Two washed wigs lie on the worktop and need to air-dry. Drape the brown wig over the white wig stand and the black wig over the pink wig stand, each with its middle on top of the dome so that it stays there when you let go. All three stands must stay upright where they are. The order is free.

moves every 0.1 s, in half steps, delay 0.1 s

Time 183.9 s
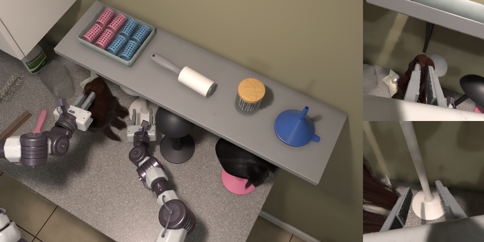C564 R454836430496521598600500504056e491796310 L420767413536521591593500463014e335746348

hold
hold
hold
hold
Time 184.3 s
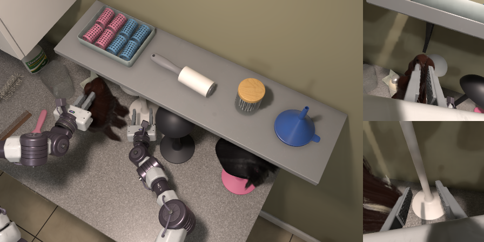C564 R454836430496521598600500504056e491796310 L420767413536521591593500463014e335746348

hold
hold
R501498518
R500498540
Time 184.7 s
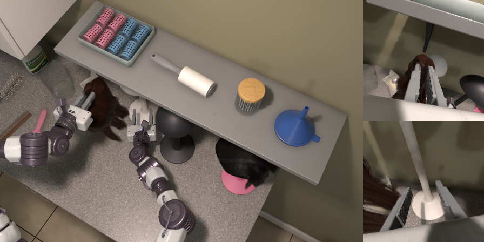C564 R454836430496521598600500504056e491796310 L420767413536521591593500463014e335746348

R497498556
R497496558
R498496548
R500496540
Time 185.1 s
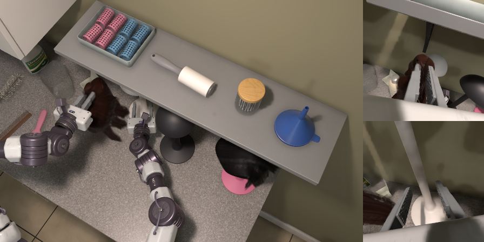C564 R454836440496521598600500504056e481800313 L420767413536521591593500463014e335746348

R499498532502500502500
R499496518
R498496502
hold
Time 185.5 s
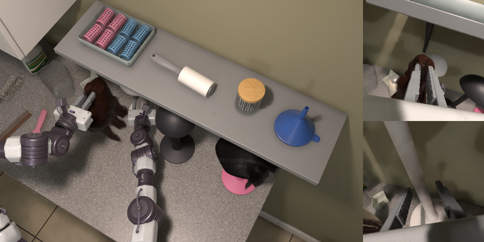C564 R454836448495521598600501505056e463807315 L420767413536521591593500463014e335746348

R502496490500500500494
Re492502497
hold
hold
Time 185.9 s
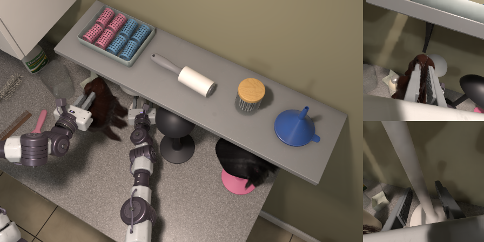C564 R454836448496521598600501504054e459809315 L420767413536521591593500463014e335746348

hold
R502494488500500500464
hold
hold
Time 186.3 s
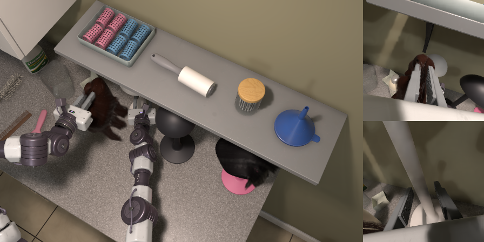C564 R454836448496521598600501504046e460808315 L420767413536521591593500463014e335746348

hold
hold
hold
hold
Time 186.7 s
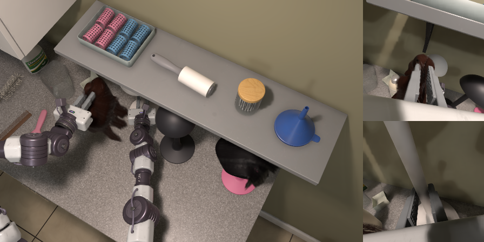C564 R454836448496521598600501504023e461807315 L420767413536521591593500463014e335746348

hold
hold
hold
hold
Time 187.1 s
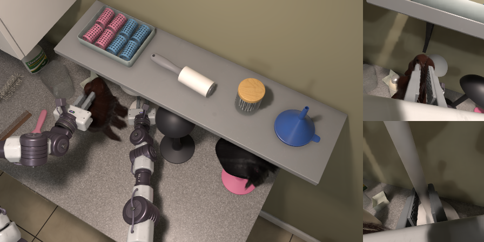C564 R454836448496521598600501504022e461807315 L420767413536521591593500463014e335746348

hold
L513498520502496498500e513504510
L523498546504496499500e523512520
L531498564507496497500e526522526
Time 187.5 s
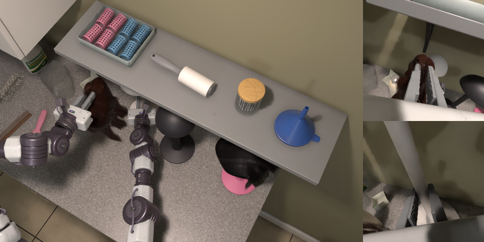C564 R454836448496521598600501504022e461807315 L420767414536520591593500464014e336746348

L530498565509498495500e520530527
L525498563509500495500e508536524
L519498562509504495500e499540522
L515496561507510495500e487542518
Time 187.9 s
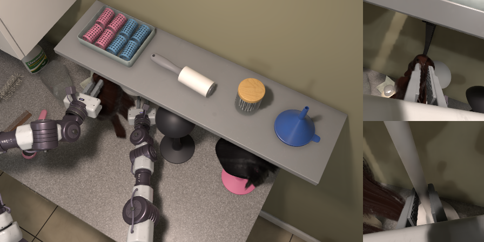C564 R454836448496521598600501504022e461807315 L426768427534516593594500465014e340750352

L511496560507512493500
L511494558507514493500
L509496556507514493500
L511494556507516493500
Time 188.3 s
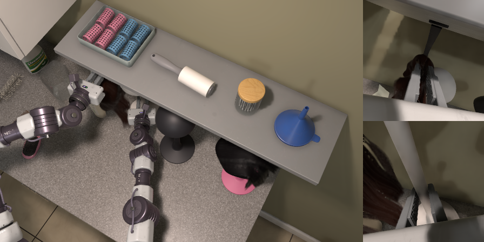C564 R454836448496521598600501504022e461807315 L428768439540512591592498460014e338757355

L510494552507516493500
L507494535
hold
hold
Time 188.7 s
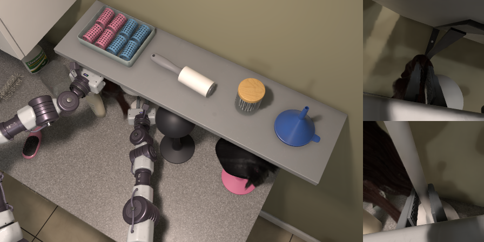C564 R454836448496521598600501504022e461807315 L430768450548508588588496452014e338763358

hold
hold
hold
L501494494502502500500
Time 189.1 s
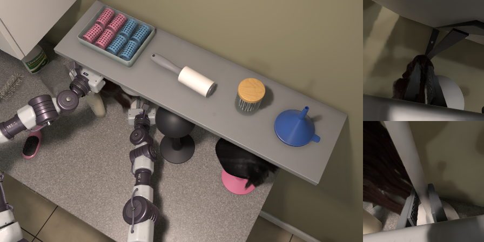C564 R454836448496521598600501504022e461807315 L430768450548507587588496452014e337763358

hold
hold
hold
hold
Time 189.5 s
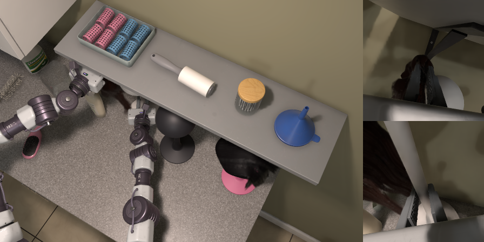C564 R454836448496521598600501504022e461807315 L430767450549507587587497451014e337763358

hold
hold
hold
L526496492497516493500
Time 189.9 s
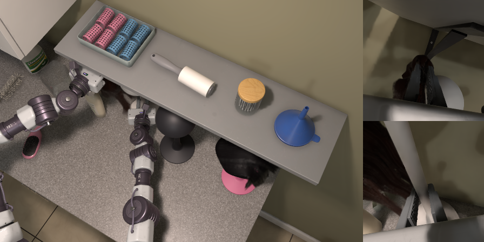C564 R454836448496521598600501504022e461807315 L430767450549507587587497451014e337763358

L548494489494528489500e511510508
L563492486492538485500e517512511
L565490484494538485500
L563490484500534490500
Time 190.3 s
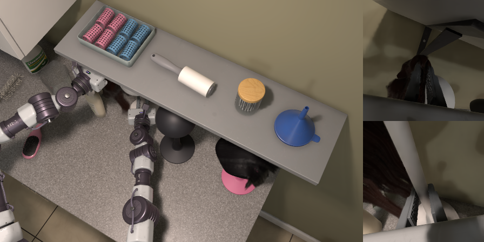C564 R454836448496521598600501504022e461807315 L437767449561507579579490440014e338764358

L563488484505528497500
L563490488515520508500
L562488490524514516500
L558492491531508521500
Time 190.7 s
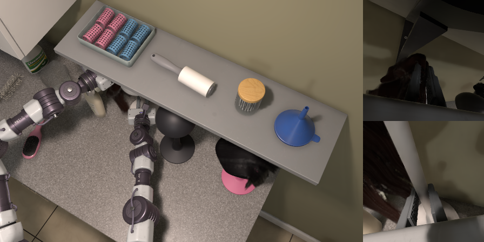C564 R454836448496521598600501504022e461807315 L448765447574504567567490426014e344766361

L555492486533508523500
L551492486533508523500e546486503
L549492485531508523500
L534494489522506516500
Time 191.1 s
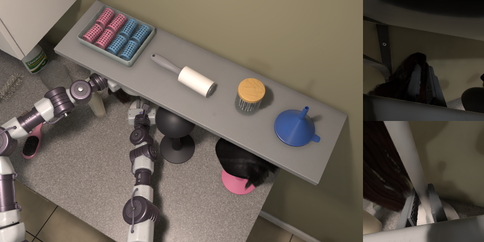C564 R454836448496521598600501504022e461807315 L459765445578502563562514423013e351764362

hold
hold
hold
hold
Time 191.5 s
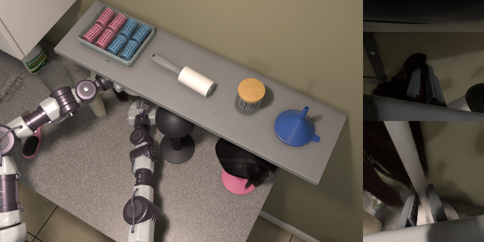C564 R454836448496521598600500504022e461807315 L463764445579502561559526423013e355763362

hold
hold
L503498494
hold
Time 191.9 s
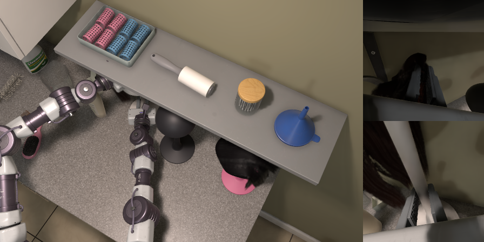C564 R454836448496521598600500504022e461807315 L463764445579502561559525423013e355763362

hold
hold
hold
L501498496
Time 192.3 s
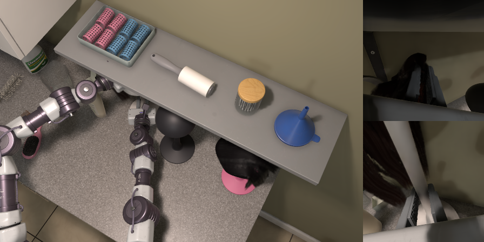C564 R454836448496521598600500504022e461807315 L463764444579502561559525423013e355763362

hold
hold
hold
hold
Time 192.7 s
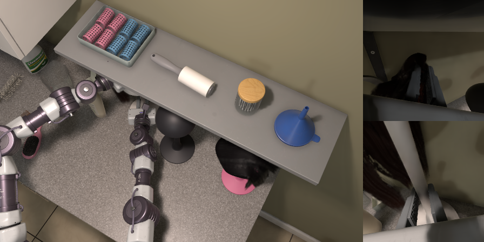C564 R454836448496521598600500504022e461807315 L463764444579502561559525423013e355763362

hold
hold
hold
hold
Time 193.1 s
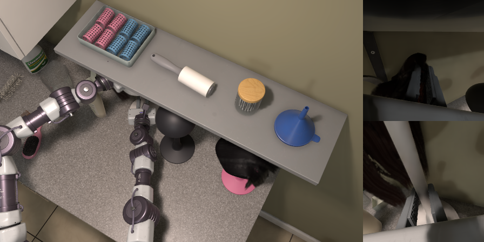C564 R454836448496521598600500504022e461807315 L463764444579502561559525423013e355763362

hold
hold
hold
hold
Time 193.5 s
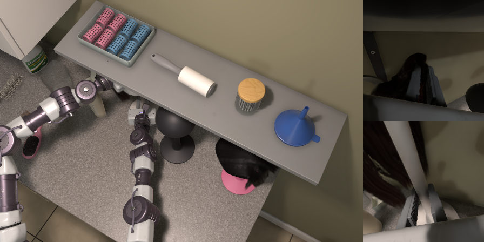C564 R454836448496521598600500504022e461807315 L463764444579502561559525423013e355763362

hold
hold
hold
hold
